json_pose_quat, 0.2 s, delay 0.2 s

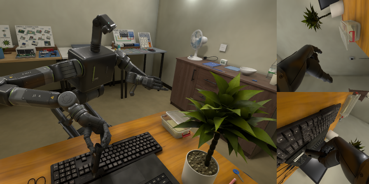R 549 -426 108, 73 -59 -33, 50 80 -32, 12, tips 16 32 124, 21 59 126, 4 60 125, -12 61 121, -27 56 110. L 555 103 165, 78 57 -24, -62 70 -35, 66, tips 15 8 124, 16 -102 125, 6 -43 74, -10 -40 66, -21 -39 60. Base. Camera 871 -685 535, -48 76 -43, 83 56 6
{"right": {"position": [0.549, -0.426, 0.108], "rotation": [0.502, 0.135, 0.805, -0.286], "gripper": 0.012, "thumb": [0.016, 0.032, 0.124], "index": [0.021, 0.059, 0.126], "middle": [0.004, 0.060, 0.125], "ring": [-0.012, 0.061, 0.121], "little": [-0.027, 0.056, 0.110]}, "left": {"position": [0.555, 0.103, 0.165], "rotation": [0.611, -0.380, 0.690, 0.080], "gripper": 0.066, "thumb": [0.015, 0.008, 0.124], "index": [0.016, -0.102, 0.125], "middle": [0.006, -0.043, 0.074], "ring": [-0.010, -0.040, 0.066], "little": [-0.021, -0.039, 0.060]}, "base": [0.000, 0.000, 0.000]}

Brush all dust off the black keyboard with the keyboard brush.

{"right": {"position": [0.526, -0.472, 0.090], "rotation": [0.504, 0.135, 0.804, -0.285], "gripper": 0.000, "thumb": [0.018, 0.060, 0.113], "index": [0.020, 0.040, 0.118], "middle": [0.004, 0.052, 0.121], "ring": [-0.012, 0.058, 0.120]}, "left": {"position": [0.554, 0.102, 0.165], "thumb": [0.015, 0.008, 0.125], "middle": [0.006, -0.043, 0.075], "little": [-0.021, -0.038, 0.059]}}
